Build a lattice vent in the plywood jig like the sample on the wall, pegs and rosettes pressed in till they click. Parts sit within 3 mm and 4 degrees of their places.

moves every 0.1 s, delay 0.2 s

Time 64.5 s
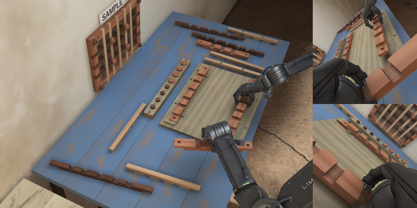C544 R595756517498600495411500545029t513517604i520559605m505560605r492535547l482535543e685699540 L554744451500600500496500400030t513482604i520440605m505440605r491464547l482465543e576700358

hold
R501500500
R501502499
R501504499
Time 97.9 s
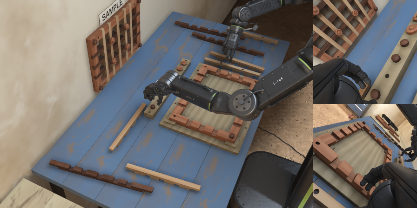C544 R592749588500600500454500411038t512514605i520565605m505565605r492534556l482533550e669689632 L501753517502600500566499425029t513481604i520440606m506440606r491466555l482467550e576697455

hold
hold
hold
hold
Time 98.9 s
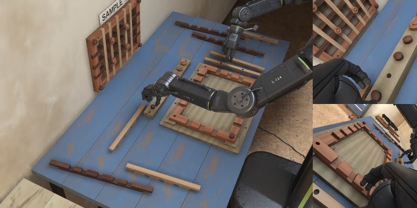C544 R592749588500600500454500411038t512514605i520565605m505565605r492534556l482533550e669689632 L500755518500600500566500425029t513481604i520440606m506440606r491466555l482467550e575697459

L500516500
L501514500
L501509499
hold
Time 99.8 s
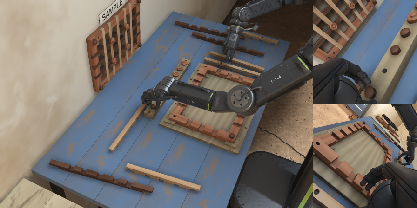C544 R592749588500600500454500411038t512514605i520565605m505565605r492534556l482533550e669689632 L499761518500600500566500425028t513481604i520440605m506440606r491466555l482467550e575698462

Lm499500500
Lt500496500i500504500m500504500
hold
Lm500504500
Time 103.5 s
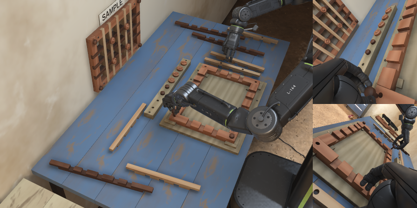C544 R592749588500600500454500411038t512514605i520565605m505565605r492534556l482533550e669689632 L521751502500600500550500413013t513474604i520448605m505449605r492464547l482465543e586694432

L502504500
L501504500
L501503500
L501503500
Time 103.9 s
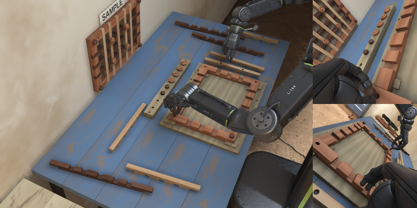C544 R592749588500600500454500411038t512514605i520565605m505565605r492534556l482533550e669689632 L522753502500600500550500413013t513474604i520448605m505449605r492464547l482465543e586695432

L501504500
L501505500
L501506500
L501507500
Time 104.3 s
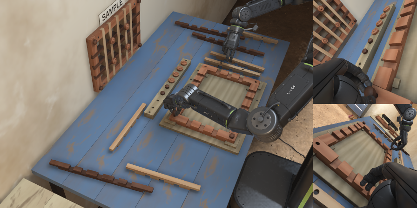C544 R592749588500600500454500411038t512514605i520565605m505565605r492534556l482533550e669689632 L522754503500600500550500413013t513474604i520448605m505449605r492464547l482465543e586695433

L501507500
hold
hold
hold
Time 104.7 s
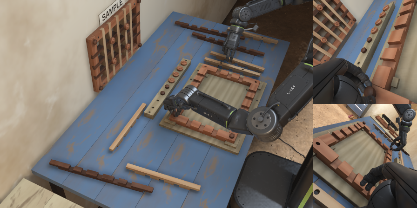C544 R592749588500600500454500411038t512514605i520565605m505565605r492534556l482533550e669689632 L522756503500600500550500413013t513474604i520448605m505450604r492464547l482465543e586696433

L501502500t500492498i499504499m500503499
Lt500498500i500501500m500501500
L501501500t500501500i500499500m500499500
L501498500t500501500i500498500m500498500
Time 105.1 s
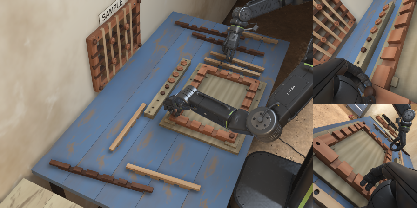C544 R592749588500600500454500411038t512514605i520565605m505565605r492534556l482533550e669689632 L522756503500600500550500413013t513474604i520448605m505450604r492464547l482465543e586696433

L502488499t500502500i500498500m500498500
L502479498t500502500i500497500m500497500
L507480491t500505500i500495500m500494500r500500501l500500501
L510489485t500504500l500501503
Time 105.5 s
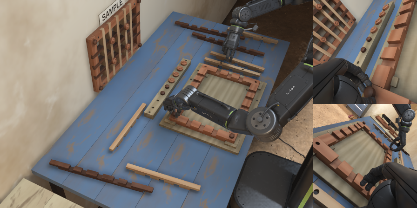C544 R592749588500600500454500411038t512514605i520565605m505565605r492534556l482533550e669689632 L522755503500600500550500413018t512477605i520446605m505447605r492464547l482465543e586695432

L510502486m500496500r500502505l501502503
L505511491m500498501r500501503l500501504
L503517497r500503504
L501517500i500499500r500502503l500500502
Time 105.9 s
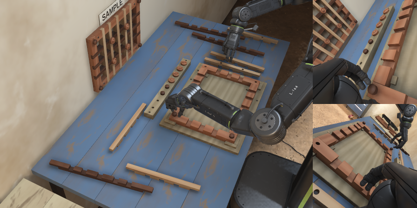C544 R592749588500600500454500411038t512514605i520565605m505565605r492534556l482533550e669689632 L524752499500600500550500413027t512481605i520441605m505442605r492465550l482467546e588693428

L502516499i500498501m500498500r500501503
L501513499499500499500i500497501l500500501
L501505498i500496502l500500501
L501499498m501496502r500499501l500500501
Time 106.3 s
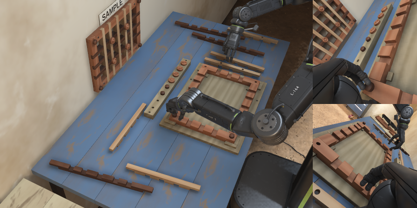C544 R592749588499600500454500411038t512514605i520565605m505565605r492534556l482533550e669689632 L525755499499600501550502413025t512481605i520443604m505443604r492467554l482467548e588694429

L501492498i500495502l500500501
L499486502m501497501
L494482518l501500501
L489482537i500501500m500501500
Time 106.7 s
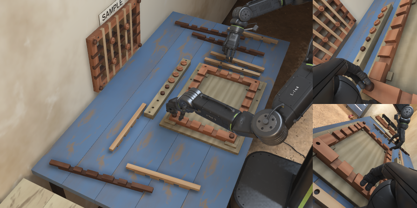C544 R592749588500600500454500411038t512514605i520565605m505565605r492534556l482533550e669690632 L525754498500600500550500413029t512481605i520439606m506439606r492466555l482467549e588693428

L484488554i500502499m499502499
L479493563
L478497567
L478499567
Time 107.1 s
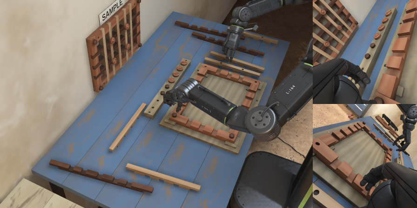C544 R592749588499600500454500411038t512514605i520565605m505565605r492534556l482533550e669689632 L521749508500600500550500413029t512481605i520439606m506439606r492466555l483467550e584695435

L481504562
L484509553
L489515536
L495517519
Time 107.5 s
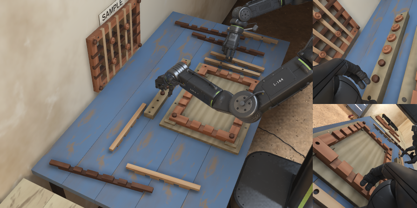C544 R592749588500600500454500411038t512514605i520565605m505565605r492534556l482533550e669689632 L513749530501600500550499413028t512481605i520440605m505440605r492466555l483467550e576698457

L499514506
hold
hold
hold
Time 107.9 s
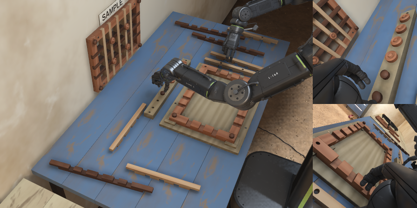C544 R592749588500600500454500411038t512514605i520565605m505565605r492534556l482533550e670689632 L511755540500600500550500413028t512481605i520440605m505440605r492466555l483467550e575699469

hold
L500506500
L500512499
L500516499
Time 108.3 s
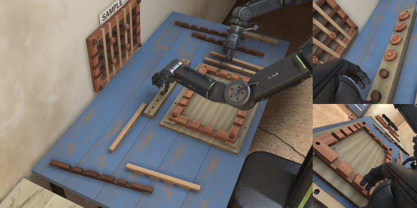C544 R592749588500600500454500411038t512514605i520565605m505565605r492534556l482533550e670689632 L510756539500600500550500413028t512481605i520440605m505440605r492466555l483467550e575699469

L501515499
hold
L501504499500500501500
hold
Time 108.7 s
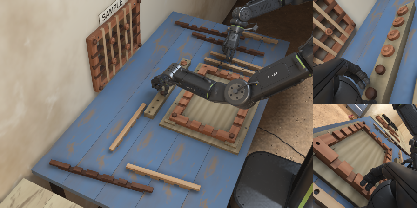C544 R592749588500600500454500411038t512514605i520565605m505565605r492534556l482533550e670689632 L510761539500600500550500413028t512481605i520440605m505440605r492466555l483467550e575700471

hold
hold
Rt500501500i500499500m500499500 Lt500495500i500504500m500504500
Rt500506499i500497499m500497499r500500499l500500499
Rt500503500i500498500m500498500r500500499l500499500 Li500504500m500504500
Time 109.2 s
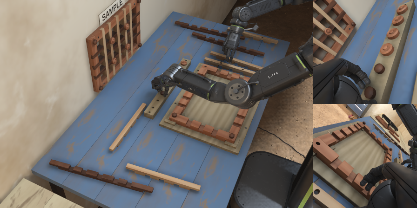C544 R592749588500600500454500411038t512514605i520565605m505565605r492534556l482533550e669689632 L510761539499600500550500413028t512481604i520440605m505441605r492466555l483467550e576700472

Rt500503500 Lt500494500i500504500m500504500
Rt501506499i500497500m500497499r500500499l500500499 L501501500i500504500m500504500
Rt500501500i500499500m500499500r500500501l500501500 Lt500494499i500504500m500504500
Rt500505499i500497499m500497499r499500500l500500499 Lt500492499i500505500m500504500
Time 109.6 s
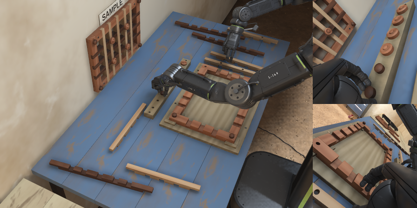C544 R592749588499600500454500411032t513518604i520563605m505563605r492534555l482532550e669689632 L510761539499600500550500413020t513479605i520446605m505446605r492466555l483467550e576700472

Rt500497500i500499500m500499500r500500501l500500501 Lt500492499i500505500m500504500
Rm500499500 Lt500498500i500499500m500505500
Rt500497501i500501501 Lt501494498i500502499m500501499
Lt501489497i499504498m500502498r500500499l500500499
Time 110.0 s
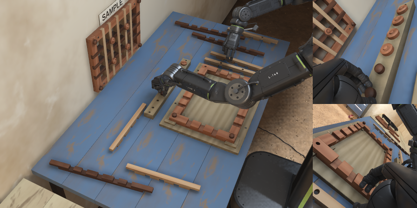C544 R592749588499600500454500411028t513519604i520560605m505560605r492534555l482533550e669689632 L510761539499600500550500413015t512477605i520449606m505450606r492466555l483467550e576700472

Lt501485495i499507497m500504497r500500497l500500498
R501499505 L501498500i499507498
R502499514 L501493500l500500498
R503499529 L501485500r500500498l500500498
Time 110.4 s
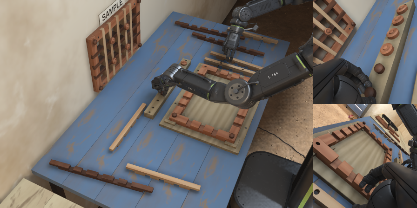C544 R592749588499600500454500411030t513518605i520561606m505560605r492534556l482533550e669689632 L510761539499600500550500413013t512475604i520449605m505450604r492466553l482467549e576700472

R505500545 L502475499t502492498i499506498m500503499r500500498
R507499558 L507467504r500500498l500500498
R508500566 L516463512r500500498
R507499564 L529468525t501490498r500500498l500499498
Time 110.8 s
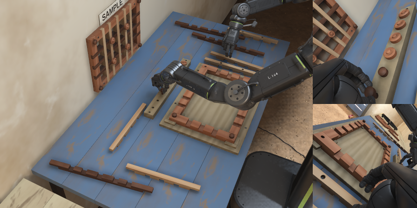C544 R593749599500600500454500411030t513518605i520561606m505560605r492534556l482533550e672688633 L510756539499600500550500413013t512475604i520448605m505450605r492466551l482467546e575699470

R506500557 L543478537t501489497i498507498m500504498r499500498
R505499545e496493503 L553488546t502488497r499499498l500499498e507509513
R504499533 L558495550
R503499520 L559498550i499508498l500499499
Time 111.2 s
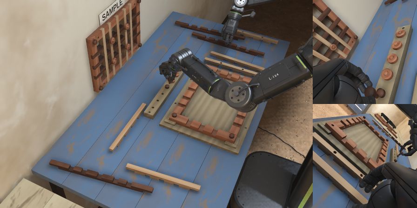C544 R595749620499600499454499411030t513518605i520561606m505560605r492534556l482533550e674685635 L520746548499600500550500413013t512475604i520448605m505450605r492466549l482466544e575700467

R502499509 L560499551r500499499
L559500550
L558500549501500499500
L553502545
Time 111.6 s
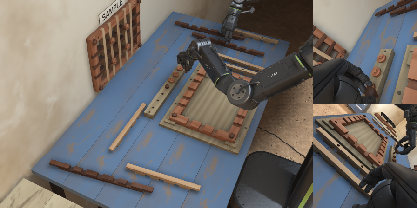C544 R596749627499600500454499411030t513518605i520561606m505560605r492534556l482533550e674683636 L542745568499600500550500413013t513475605i520448606m505450604r491465547l482465543e581705477

L546505539
L534510528t501489497i498507497m500503499r500499500
L521514516t501490497
L510513507t501492498i499506498m500502500
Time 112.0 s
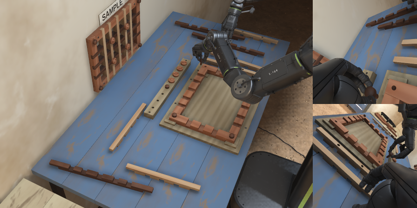C544 R596749627499600500454500411030t513518605i520561606m505560605r492534556l482533550e674683636 L557747581500600500550500413013t513475605i520448606m505450604r491465547l482465543e586708486

hold
hold
Lm500503499
hold
